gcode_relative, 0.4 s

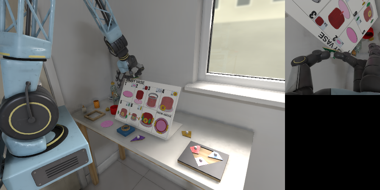R 609 296 1054, 50 34 -79, -82 49 -31, 9, tips 0 -19 158, 30 113 166, 0 14 160, -30 113 166. Camera 102 -534 1326, 52 76 -38, 81 -58 -6

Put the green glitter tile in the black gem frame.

G91 G1 X20.4 Y-42.6 Z12.0 A-1.5 B-1.9 C0.1 S0.0
